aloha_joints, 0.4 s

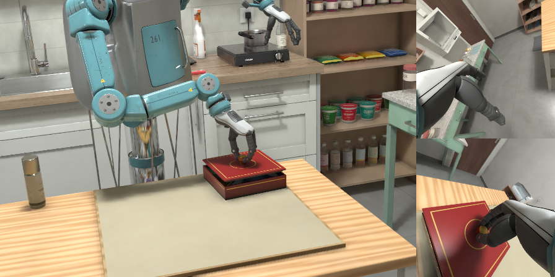R joints 21 23 -44 102 0 -80 58, 455 -154 92, 0 0 -100, 98 -21 0, 17, tips 15 29 124, 23 61 125, 6 61 125. L joints 61 110 -68 129 76 -46 30, 335 447 323, 0 0 -100, -100 0 0, 96, tips 15 12 123, 21 -106 124, 4 -106 125. Torso joints 541. Base. Camera 1122 -1495 641, -48 82 -31, 87 48 -6
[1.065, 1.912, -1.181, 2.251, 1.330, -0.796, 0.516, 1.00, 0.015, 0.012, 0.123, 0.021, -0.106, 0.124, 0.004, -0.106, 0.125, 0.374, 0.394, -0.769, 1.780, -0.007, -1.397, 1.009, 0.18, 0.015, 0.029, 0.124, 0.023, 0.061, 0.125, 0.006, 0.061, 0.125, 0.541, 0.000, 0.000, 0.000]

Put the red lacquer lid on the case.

[1.065, 1.912, -1.181, 2.251, 1.330, -0.795, 0.515, 1.00, 0.015, 0.012, 0.123, 0.021, -0.106, 0.124, 0.004, -0.106, 0.125, 0.365, 0.387, -0.775, 1.748, -0.031, -1.373, 1.020, 0.02, 0.016, 0.045, 0.120, 0.022, 0.053, 0.123, 0.006, 0.054, 0.122, 0.541, 0.000, 0.000, 0.000]
